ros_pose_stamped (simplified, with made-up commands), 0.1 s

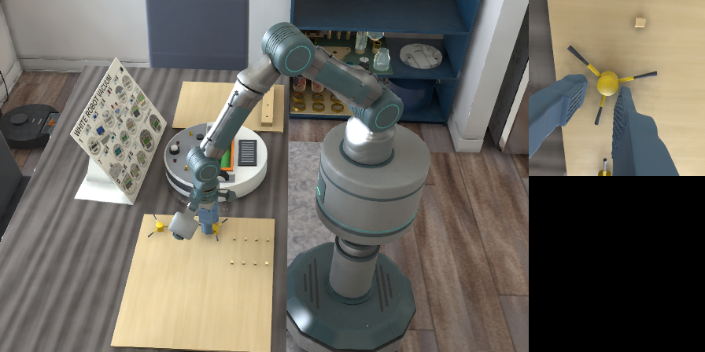R 501 264 788, 0 2 -100, 25 97 1, 34. Base. Camera 337 1475 2103, 0 -74 -67, -100 -2 2
pose: {position: {x: 0.5007, y: 0.2635, z: 0.7878}, orientation: {x: -0.124, y: -0.992, z: -0.008, w: 0.002}}
gripper: {position: 0.0342}
base: {forward: 0.0000, left: 0.0000, turn_left: 0.000}

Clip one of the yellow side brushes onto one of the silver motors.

pose: {position: {x: 0.4994, y: 0.2607, z: 0.7805}, orientation: {x: -0.123, y: -0.992, z: -0.008, w: 0.001}}
